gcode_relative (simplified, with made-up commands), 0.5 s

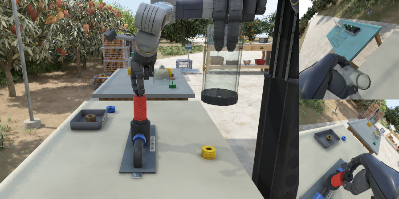R 517 5 196, 0 0 -100, -11 -99 0, 26, tips 13 25 124, 24 65 125, 6 68 126, -10 43 56, -22 42 51. L 481 379 357, 0 0 -100, -55 -84 0, 50, tips 15 -13 124, 24 -78 126, 6 -77 126, -10 -43 56, -22 -41 51. Base. Camera 718 706 369, -31 -91 -27, -95 32 -1

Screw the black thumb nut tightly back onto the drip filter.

T1 G91 G1 X-0.7 Y-0.1 Z0.7 A0.0 B-0.1 C31.5 S37.3
T1 M100 (thumb) 0.8 -3.6 0.0
T1 M100 (index) 0.1 7.7 0.1
T1 M100 (middle) -0.3 5.0 -0.1
T1 M100 (ring) 0.2 -1.9 5.9
T1 M100 (little) 0.1 -1.6 4.6
T2 G91 G1 X0.0 Y0.0 Z0.0 A0.0 B0.0 C0.0 S34.6
